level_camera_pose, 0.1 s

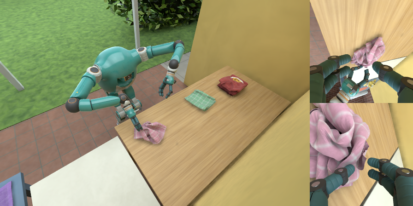R -87 888 521, 50 61 -62, 10 -74 -66, 22, tips 0 -20 145, 12 19 146, -12 19 146. L 87 793 748, -26 76 -59, 63 -33 -71, 37, tips 0 28 146, 12 -26 147, -12 -26 147. Base. Camera 1763, 2 76 65, 100 -2 0
R478722380550561438510426434022t500500500i500500500m500500500 L522698437474576441563467429037t500500500i500500500m500500500 B500500500

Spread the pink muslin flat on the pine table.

R480724378550561438509425434022 L522698437473576441563468429037
